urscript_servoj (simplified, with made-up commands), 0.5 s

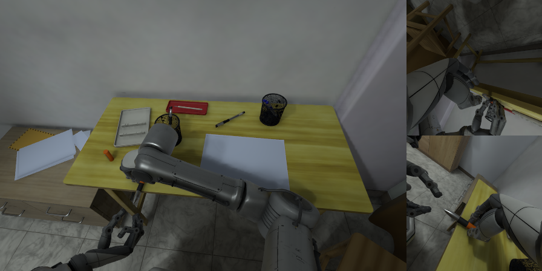R joints 43 23 -61 114 54 -68 -6, 471 89 16, 0 0 -100, 2 100 0, 10, tips 16 34 135, 25 61 136, 6 61 135, -12 66 132. L joints -39 15 -22 128 -144 27 15, 348 88 9, 100 -4 -1, 3 74 67, 27, tips 15 -29 134, 26 -72 135, 7 -72 135, -11 -43 71. Torso joints 651. Base. Camera 199 -199 627, 61 14 -78, 16 -99 -6
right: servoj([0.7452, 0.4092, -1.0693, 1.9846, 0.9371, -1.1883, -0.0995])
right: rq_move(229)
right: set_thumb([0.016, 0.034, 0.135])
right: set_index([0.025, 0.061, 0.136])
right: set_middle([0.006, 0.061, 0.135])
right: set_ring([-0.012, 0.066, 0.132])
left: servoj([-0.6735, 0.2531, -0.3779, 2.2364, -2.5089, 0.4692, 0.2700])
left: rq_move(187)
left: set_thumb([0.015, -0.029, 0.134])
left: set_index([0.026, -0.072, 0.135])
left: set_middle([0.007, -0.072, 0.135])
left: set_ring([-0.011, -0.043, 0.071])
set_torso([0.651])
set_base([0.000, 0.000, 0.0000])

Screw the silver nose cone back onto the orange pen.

right: servoj([0.7420, 0.4095, -1.0711, 1.9807, 0.9369, -1.1843, -0.1037])
right: rq_move(255)
right: set_thumb([0.023, 0.082, 0.110])
right: set_index([0.021, 0.034, 0.122])
right: set_middle([0.005, 0.046, 0.127])
right: set_ring([-0.011, 0.050, 0.129])
left: servoj([-0.1620, 0.8032, -1.0265, 1.9647, -2.1573, -0.5683, 0.9780])
set_torso([0.650])
set_base([0.000, 0.000, 0.0003])
